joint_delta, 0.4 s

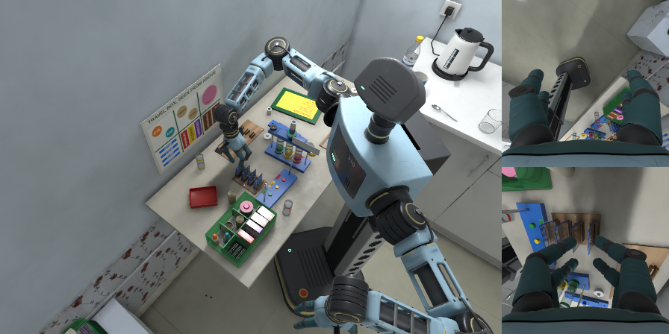R joints 101 70 -117 113 -78 73 -91, 389 -269 108, -16 19 -97, 60 -76 -25, 24, tips 19 -20 131, 19 20 131, -19 20 131, -19 -19 131. L joints 115 96 -87 122 -76 115 10, 322 399 319, 0 -1 -100, 94 -34 0, 112, tips 19 66 131, 19 -66 131, -19 -66 131, -19 66 131. Torso joints 821. Base. Camera 546 508 1190, -15 -55 -82, -97 24 1

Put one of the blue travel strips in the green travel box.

R475488491494481468503491t500504500i500495500m500495500r500504500 L500499500499500500500500 B500500500
